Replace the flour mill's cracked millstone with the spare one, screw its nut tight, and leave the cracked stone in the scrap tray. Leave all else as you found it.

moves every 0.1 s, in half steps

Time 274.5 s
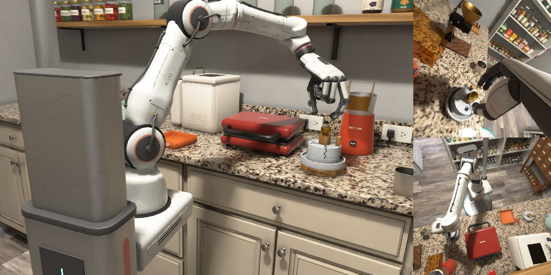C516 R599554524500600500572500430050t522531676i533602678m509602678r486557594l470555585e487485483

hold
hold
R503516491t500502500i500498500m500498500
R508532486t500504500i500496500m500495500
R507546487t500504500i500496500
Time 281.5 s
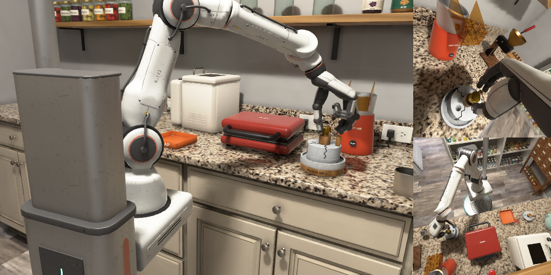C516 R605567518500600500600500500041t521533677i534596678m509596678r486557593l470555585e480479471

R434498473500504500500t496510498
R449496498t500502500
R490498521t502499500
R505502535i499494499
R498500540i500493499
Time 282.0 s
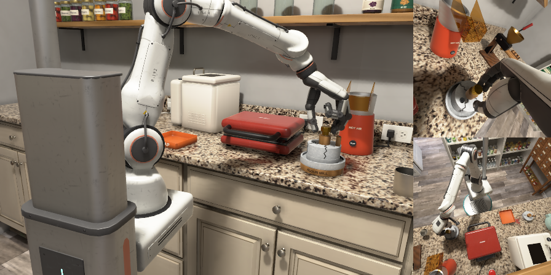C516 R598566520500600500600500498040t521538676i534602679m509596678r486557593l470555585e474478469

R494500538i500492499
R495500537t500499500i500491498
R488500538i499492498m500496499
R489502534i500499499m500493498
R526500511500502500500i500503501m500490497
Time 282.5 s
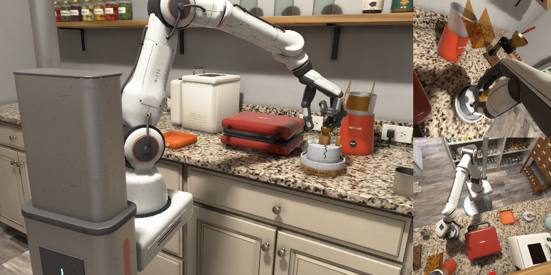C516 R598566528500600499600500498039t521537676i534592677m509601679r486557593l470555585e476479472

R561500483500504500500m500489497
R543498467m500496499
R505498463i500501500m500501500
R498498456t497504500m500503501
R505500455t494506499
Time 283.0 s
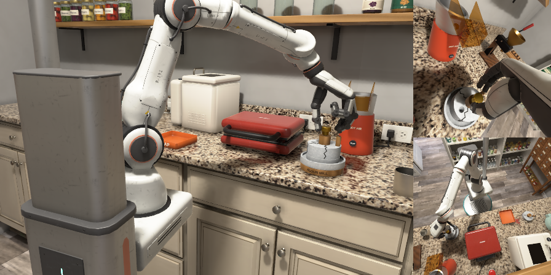C516 R605566520500600500600500496045t524529678i534596678m509595677r486557593l470555585e480480472

R491500466t494509499
R470498482t496511498
R472498495t500504499
R487498499500502500500t501499500
R497500500
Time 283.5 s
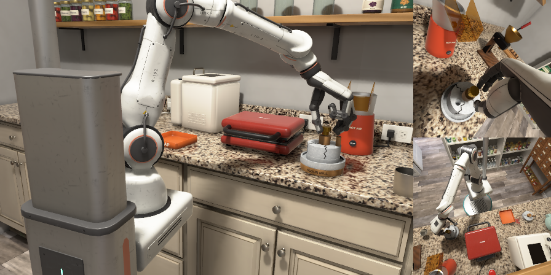C516 R601566516500600500600500495036t520539676i534596678m509596678r486557593l470555585e476478470

Rt501498501
hold
hold
R476498493500502500500
R459498491500504500500
R475496506
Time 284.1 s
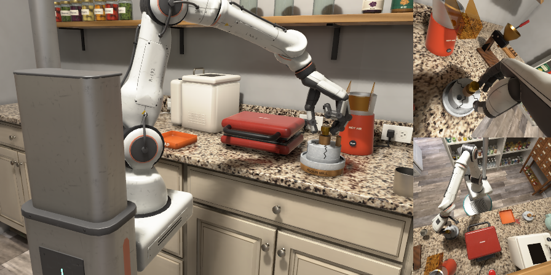C516 R596566515501600500600499494040t521537677i534601679m509596678r486557593l470555585e472477468

R502498524
R509500537i500493499
R501500540i500492499
R496500538i500491499
R498500537i499490498
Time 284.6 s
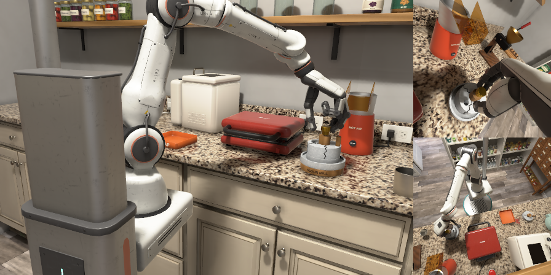C516 R598566523500600500600500493040t521537677i534596678m509601679r486557593l470555585e476478471

R491502538i499492498
R489502534i500498500m500493499
R526502508501502501500i500503501m500490498
R562500479501504501500i500504501m500489498
R545500462m500495498
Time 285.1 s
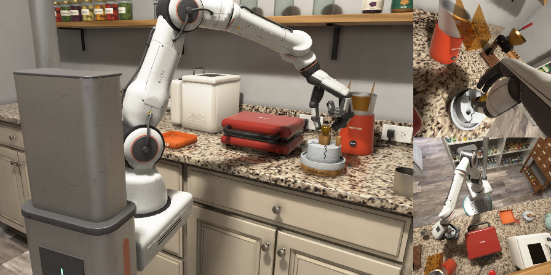C516 R606566526499600500600501492038t522535677i533595678m509593678r486557593l470555585e482481475

R505498460i500502500m500501500
R495498456m500503501
R501500453t494505499m500503501
R468500461499502499500t494509498
R433498477499504499500t496510498
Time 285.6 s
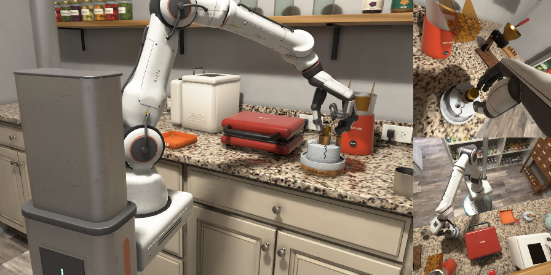C516 R600566516500600500600500490037t520538677i533596678m509596678r486557593l470555585e477479471

R449498504t500502499
R490498521500502500500t502499500
R508500535i500494499
R502500541t501498501i501493499
R499500538i501492499
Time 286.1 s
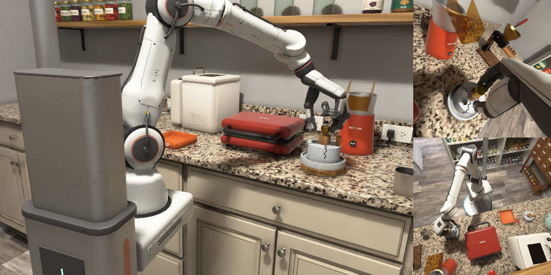C516 R598566522500600500599500489041t521537677i534600679m509598678r486557593l470555585e475478471

R499500535i500491498
R491502538i499493499
R491502536i500499500m500494499
R526500508500502500500i500503501m500491498
R560500478500504500500m500489497
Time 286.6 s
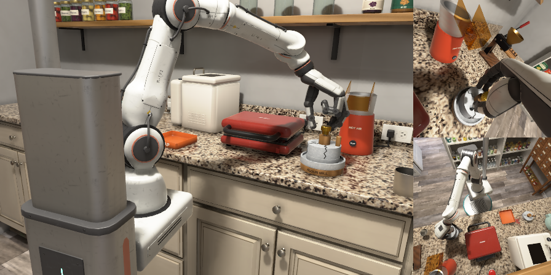C516 R602566527500600499599499488037t521536677i534594678m509596678r486557593l470555585e479480475

R543500461m500496498
R502498460i500501500m500501500
R492498456t496504499
R498498453t494506498m500502501
R467500465500502500500t493510498
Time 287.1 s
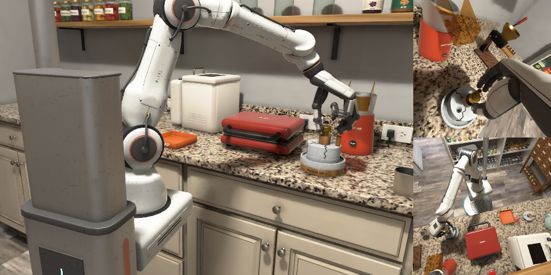C516 R604566517500600500599500487041t521533677i534596678m509596678r486557593l470555585e480480472

R433498480500504500500t497511498
R452498504t500503500
R495498523t502499500
R510500535499500501500t502497501
R504500540i500495499
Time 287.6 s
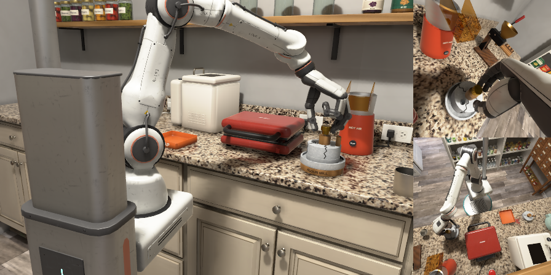C516 R598566519500600500599500485038t521538676i534600679m509596678r486557593l470555585e475478471

R499500538i500494499
R499500535i499493499
R495500537
R491500536i500501500
R505502515m500493498
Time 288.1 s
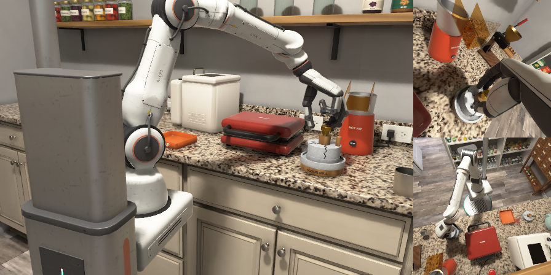C516 R599566529500600499599500485040t521537677i533594678m509601679r486557593l470555585e478480475

R523500494m500491498
R520498488m500493498
R506498494m500499500
Rm500502500
Rm500503501
R501498499
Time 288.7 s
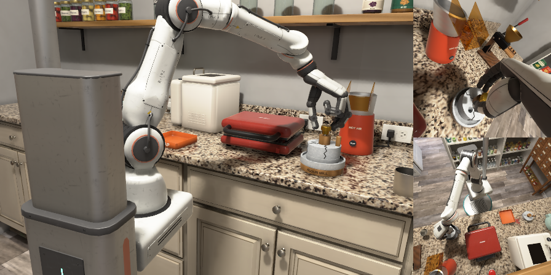C516 R602566527500600500599500485038t521537677i534596678m509595678r486557593l470555585e481480475

R517498491500502500500
R531498483500504500500
R514498471
R490498465
R488500458t496504499
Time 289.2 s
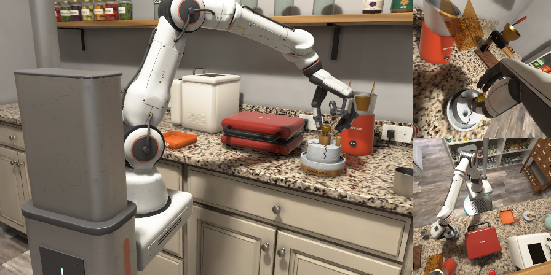C516 R605566523500600500599500483042t526532678i534596678m509596678r486557593l470555585e482481475

R495500453t493506498
R467500465499502499500t493509498
R435498484500504500500t496510498
R453498505500504500500t500502500
R493500521t502499501
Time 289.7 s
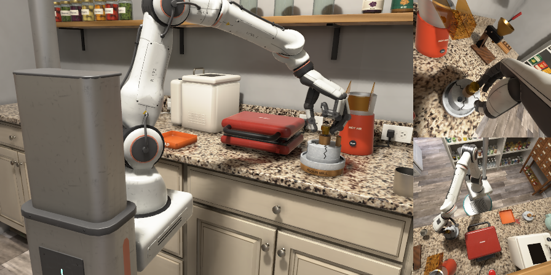C516 R597566516501600500598499481037t519539676i534600679m509596678r486557593l470555585e473478470

R509502534t502497501
R505500538i500495499
R502500538t501499500i500494499
R503500537i500493499
R496500538i500495499
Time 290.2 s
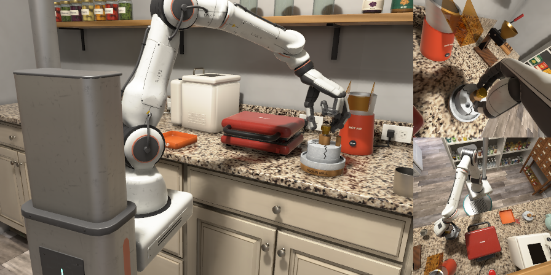C516 R599566525500600500598500480039t521537677i534595678m509600679r486557593l470555585e479480474

R494500535i500499500m500495499
R523500505500502500500i500502500m500493498
R552500472500504500500m499492498
R535500458m500497499
R498498462m500501500
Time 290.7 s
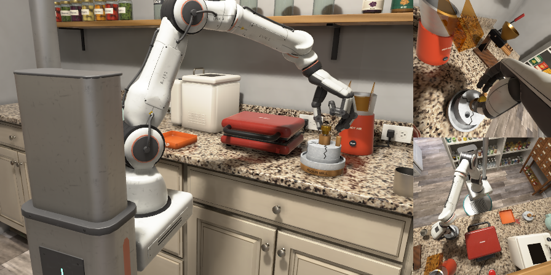C516 R606566525499600499598500479039t523535677i534595678m509594678r486557593l470555585e484482476

R488498458
R494498455t493505499
R464498465501502499500t493509498
R433498486500504500500t496511498
R453496508t500503499
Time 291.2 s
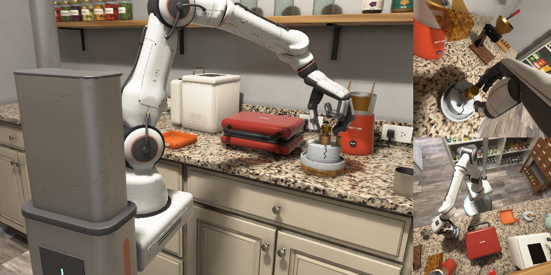C516 R600566516500600501597500477037t520537676i534596678m509596678r486557593l470555585e475478471

R495498523t502499500
R512502534499500501500
R506500539t501498501i500495500
R502500538
R503500534i500494499
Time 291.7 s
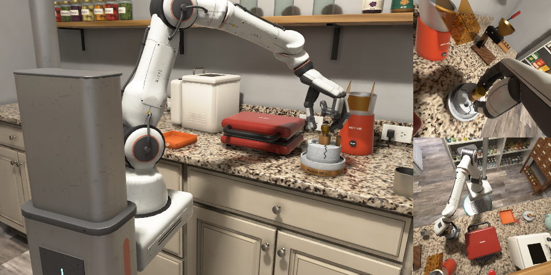C516 R599566523500600499597500476039t521537677i534597679m509598678r486557593l470555585e478479474

R498500537i500496499
R496500533i500500499
R523500502501502501500i500502500m500494499
R552500469501504501500m500493499
R535500458m500497500
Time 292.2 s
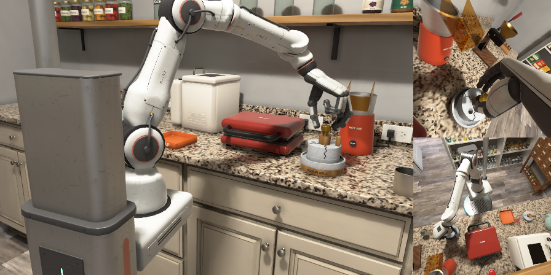C516 R605566526499600499597500475037t521537677i534595678m509595678r486557593l470555585e484482477

R495500462501502499500m500501500
R487498459
R491500455t496506499
R463500470499502499500t497509498
R432500490499504499500t499508498
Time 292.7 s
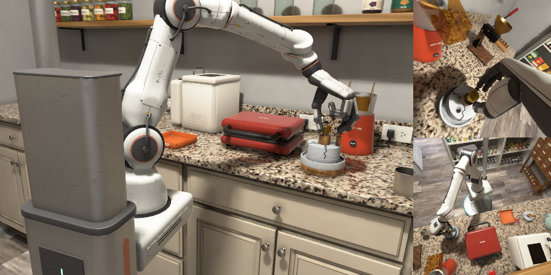C516 R602566516500600500596500473038t520537677i534596678m509596678r486557593l470555585e478479472

R454496511t500502499
R498498523t501498500
R513502532500500503500t501498501
R506502537t501498501i500496500
R505500535
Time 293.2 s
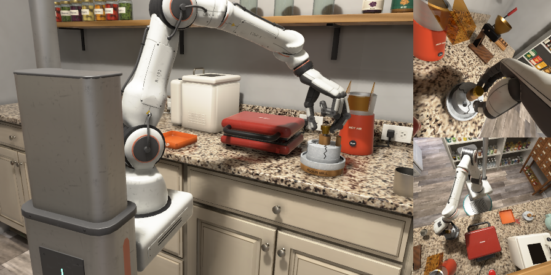C516 R598565521500600500596500472039t521537676i534599678m509596678r486557593l470555585e478479474

R506500528i499495499
R509500506
R507500481i500501500m500496499
R504500479
Rm500499500
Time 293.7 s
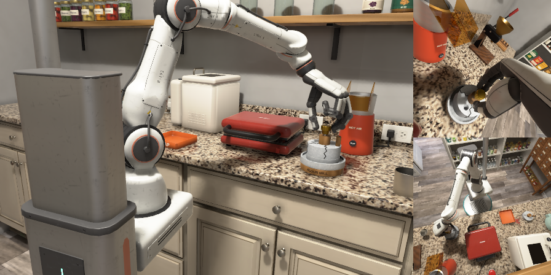C516 R601566522500600500596500472038t521537677i534596678m509596678r486557593l470555585e480480475

hold
R497498500m500501500
Rt500503500i500497500m500498500
Rt500509500i500492500m500492500
Rt500504500i500498500m500499500
Rt501516496i499493498m500493497r500500497l500501497
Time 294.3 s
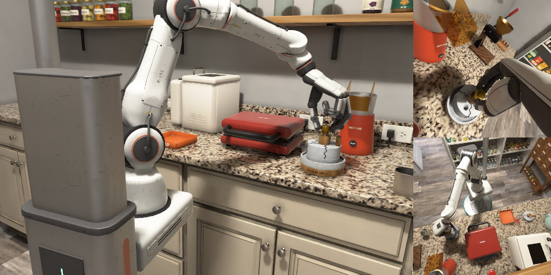C516 R601566522500600500596500472028t521542677i534591678m509591678r486557593l470555585e480480475

Rt500499500i500496500m500496500r500500501l501500500
Ri500501501m500497501r500500501l500500501
Rt501510498i499496499m499497499r499500500l501500500
Rt503528491i498490496m499492495r500500496l500500496
Rt503529490i498487495m499489494l501500496
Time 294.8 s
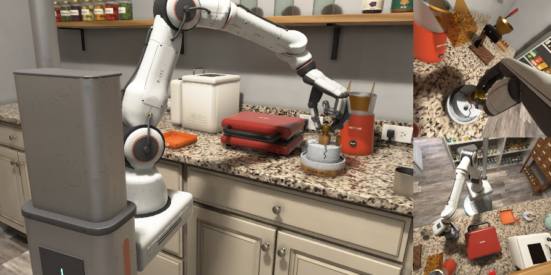C516 R601566522500600500596500472023t522545676i533589678m508589677r486557592l470556583e480480475

Rt502523492i498489496m500490496r500500496l501501496
Rt502525492i498486496m500488496r500500496l501501496
Rr500501496
Rt502526491i498485496m500487495r500501496l500501497
R499498499500498500500t502528490r500501496l500501497
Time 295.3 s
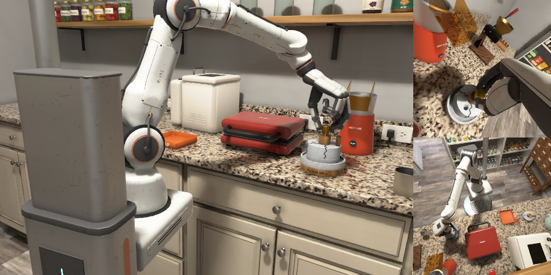C516 R601566522500600500596500472022t522546676i533589678m509589677r486558585l470557577e480480475

R499496499500488500500r500501496l500501497
R499496499500476500500r500501496l500501497
R500494497501472499500
R500494497501472499500t503532488i498484494m499485493r499502498l500501498
R499494499500476500500m499485494
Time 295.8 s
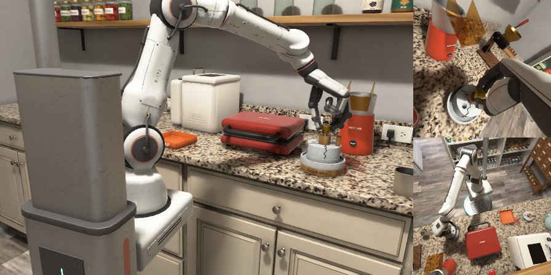C516 R601565522500600500600500492021t521546676i534589678m509589677r486559580l469559573e478479472

R499492499500480500500t503531489r499502499
R499490499501486499500i497485495
R497488497501492499500
R499486499
R499488499500498500500t503529489i498486495m499486494
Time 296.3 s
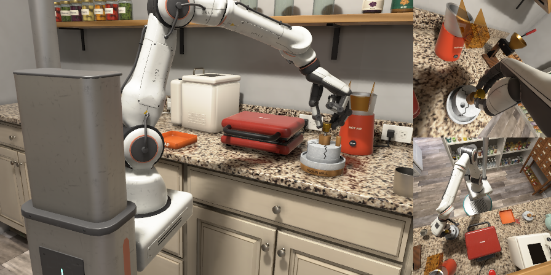C516 R601563522500600500600500503021t521546676i534588677m509589677r486560580l469559572e476478470

R497492500
hold
hold
hold
R515496481
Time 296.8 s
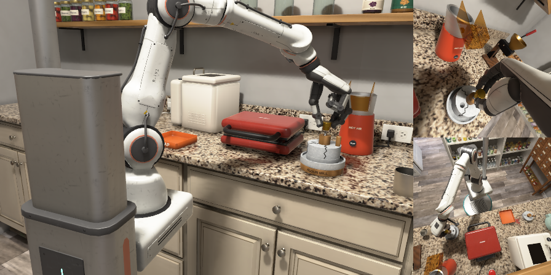C516 R601562522500600500600500504021t521546676i534588677m509589677r486560580l469559572e476478470

R535494464
R554494444
R564494434
R571492424
R569498425
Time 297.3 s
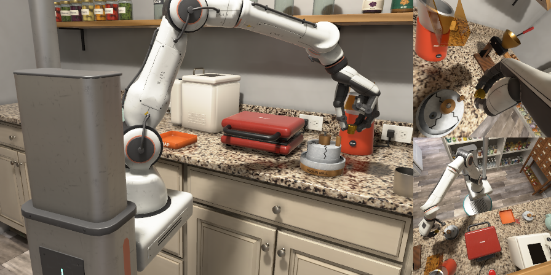C516 R618561505499600500600501504021t521546676i534588677m509589677r486560580l469559572e485481469

R561524437
R547556451
R525582474t504529489i497485495
R506594491
R497598500
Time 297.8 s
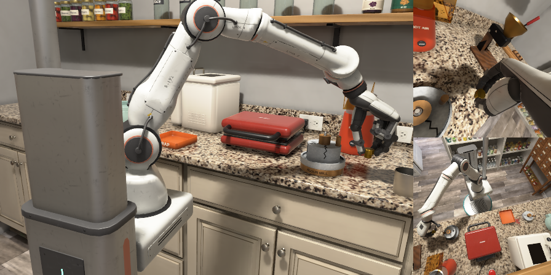C516 R627580496499600500600501504021t521546676i534588677m509589677r486560580l469559572e496486468

R496594501
R496578501
R496560501
R496538501
R497524500
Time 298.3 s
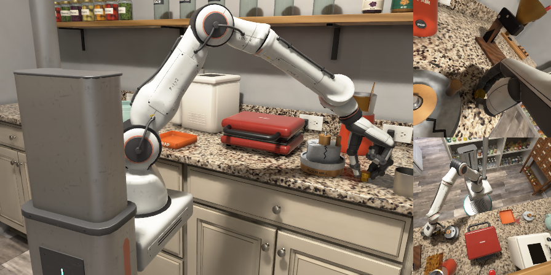C516 R627597496500600500600500504021t521546676i534588677m509589677r486560580l469559572e501489470

hold
R496502499
hold
R497498500t505530489i497484495
Rt503523492i498488496m500489496
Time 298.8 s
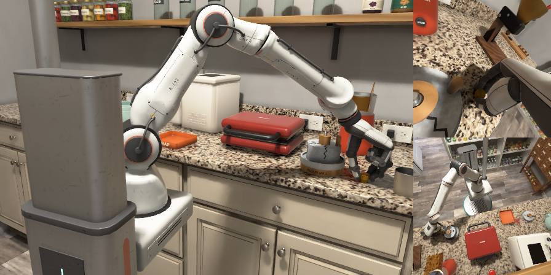C516 R626599496500600500600500504021t521546676i534589678m509589677r486560580l469559572e502489470

R499498501500502500500t501508498i499496499m500496499
Rt500499500i500501500m500501500
R499498499500502500500t500499500m500501500
Rt500499500i500502500m500502500
R497500500500502500500t500499500i500502500m500502500
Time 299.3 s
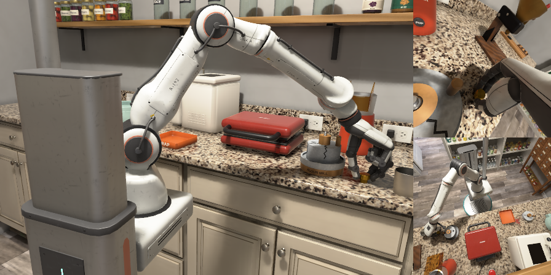C516 R627599496500600500600500502026t521543676i534590678m509591677r486560580l469559572e502489470

R497494500500504500500t500494500i500506500m500506500r500499502l500499502
R497472500501510499500t500486500i500512500m500512500r501496504
R497444500504516496500t500488500r500498508l501497507
R496414499506524494500r500499506l501499504
R496396499507530493500r500500504l502497505
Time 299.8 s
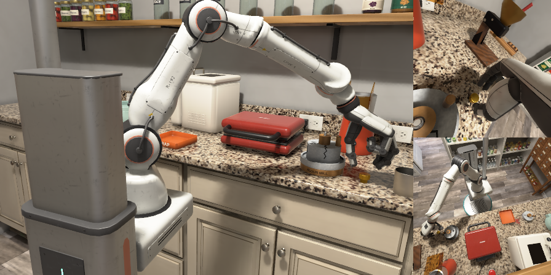C516 R626585496503600503599497487051t521530676i534603678m509603677r486558587l469557578e497487470

R496388499506534491500r500500503l501498504
R494390500506534494500r500500503l501498504
R492398503506534494500r500500503
R489412506507534493500r500500503l500500502
R482438513507536493500r500500503l500501502
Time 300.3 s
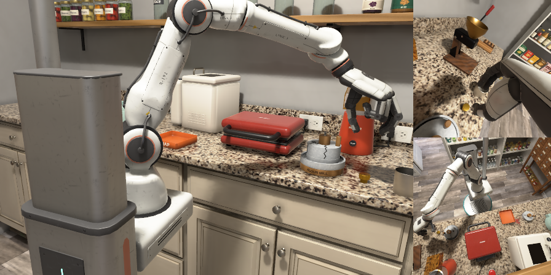C516 R625559497513599508589492455052t521530676i534603678m509603677r486557592l470554583e488482470

R476466519506536494500
R472490526506536494500
R469500529507536493500
R467504529507536493500
R467506529507536496500
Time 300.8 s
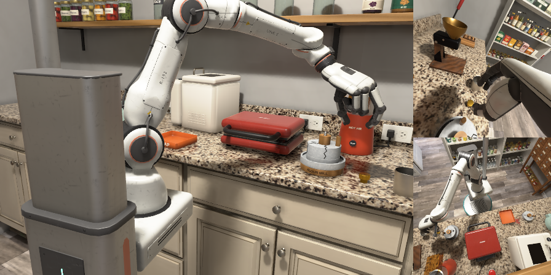C516 R619556504522597509570490430052t521530676i534603678m509603677r486557593l470555584e485482474

R465506530507536496500
R467506529506536494500
R467504529507538493500
R468506530508536494500
R468506530507536496500
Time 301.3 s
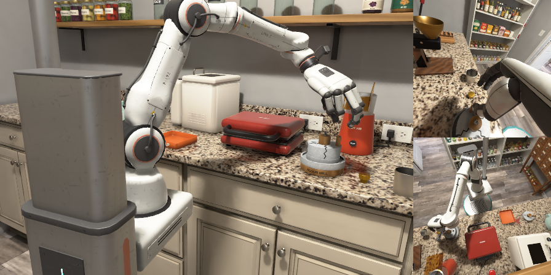C516 R610558512533594506538493408052t521530676i534603678m509603677r486557593l470555584e486483480

R468506530507536496500
R468506530507536496500
R468506530508536494500
R471506527507532496500
R475508523507528496500
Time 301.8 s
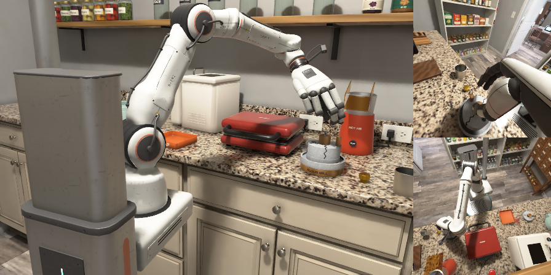C516 R603558519540592501508497400052t521530676i534603678m509603677r486557593l470555584e490487487

R480516517506520497500
R487522507503512500500
R496514501
hold
hold
hold
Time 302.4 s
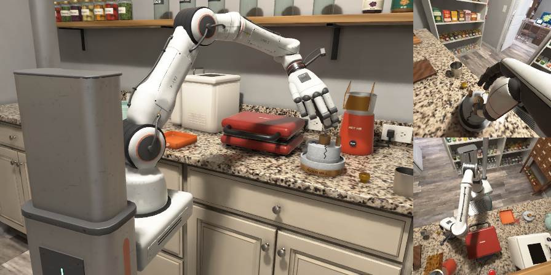C516 R601562522541591499498500400052t521530676i534603678m509603677r486557593l470555584e491489490

R496516499
R496534499
R496544501
R494542500
R496536499
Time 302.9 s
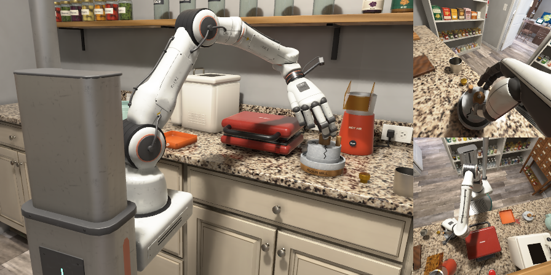C516 R600570522541591499498500400052t521530676i534603678m509603677r486557593l470555584e492490491

R496526499
R497512500
hold
hold
hold
Rt500504500i500495500m500495500
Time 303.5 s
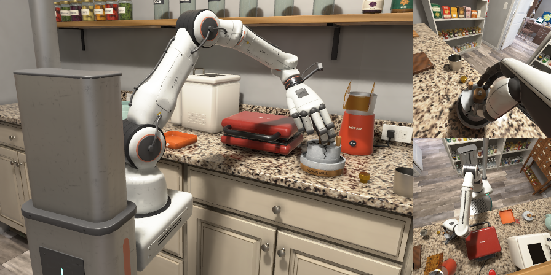C516 R600575522541591499498500400052t521530676i534603678m509603677r486557593l470555584e493490492

Rt500510500i500490500m500490500
Rt500511500i500489500m500489500
Rt500510500i500489500m500489500
Rt500505500i500490500m500490500
Rt501510497i499496498m500497498r500500498l500500499
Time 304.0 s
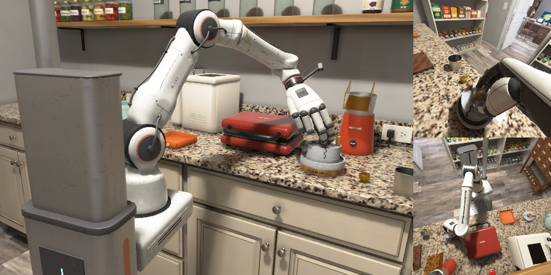C516 R600575522541591499498500400030t521539677i535590679m509590679r486557593l470555584e493490492

Rt503525492i497490496m500491495r500500496l501501496
Rt504538486i497486494m499487492r500500496
Rt504535487r500500496l501501496
Rt504536487i497481494m499483493r500500496l501501497
Rr500500496l501501497
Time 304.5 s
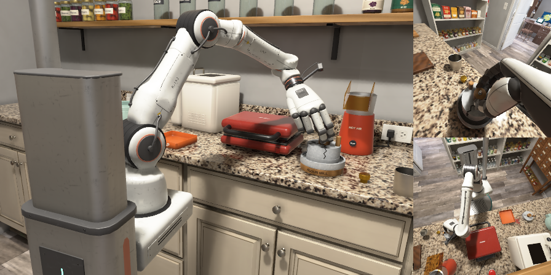C516 R600575522541591499498500400027t521542676i534591677m508591677r486558587l470557578e493490492

Rr500501496l500501497
Rr500501496l500501497
hold
R497494497r499501496l500501497
R500482497
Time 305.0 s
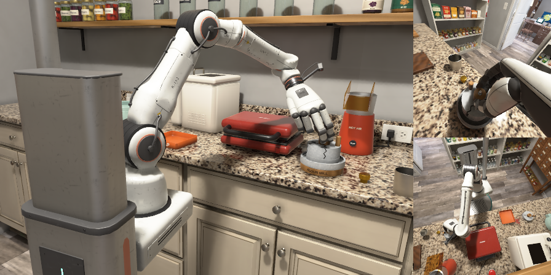C516 R600575522540591499498500400027t521542676i534590678m508590677r486559582l470558574e493490492

R500468497
R499452496r500502498l500501499
R497440497
R497424497
R496404499
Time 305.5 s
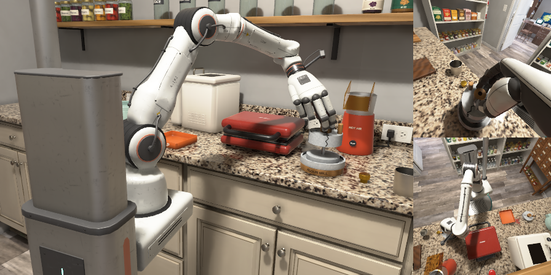C516 R600564522540592499498500400027t520542676i534590678m508590677r486560579l469560572e491489490

R493396499
R486404503500498500500
R461432518500492500500
R433458532499484499500
R410480544499480499500
